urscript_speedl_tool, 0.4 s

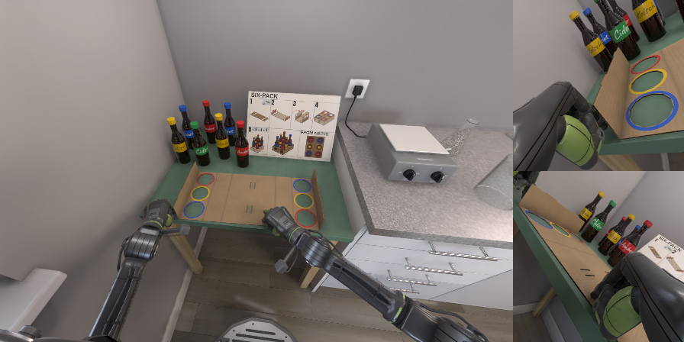R 32 616 359, -34 82 46, -49 -57 66, 0, tips 21 44 80, 17 51 125, 6 43 75, -10 40 66, -22 39 60. L -313 601 387, -6 89 46, 25 45 -85, 0, tips 21 -44 80, 17 -48 125, 6 -43 75, -10 -40 66, -22 -39 60. Base. Head 6 45. Camera 626, 0 70 71, 100 0 0

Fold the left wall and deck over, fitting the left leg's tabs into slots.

speedl(in_tool([0.001, -0.001, -0.001, 0.00, 0.00, 0.00]), a=5) # right
rq_move(255) # right
set_thumb([0.000, 0.000, 0.000]) # right
set_index([0.000, -0.007, -0.003]) # right
set_middle([0.000, 0.000, 0.000]) # right
set_ring([0.000, 0.000, 0.000]) # right
set_little([0.000, 0.000, 0.000]) # right
speedl(in_tool([0.031, 0.028, 0.024, 0.00, 0.00, 0.00]), a=5) # left
rq_move(255) # left
set_thumb([0.000, 0.000, 0.000]) # left
set_index([0.000, 0.000, 0.000]) # left
set_middle([0.000, 0.000, 0.000]) # left
set_ring([0.000, 0.000, 0.000]) # left
set_little([0.000, 0.000, 0.000]) # left
set_base([0.000, 0.000, 0.000])
set_head([0.00, 0.00])
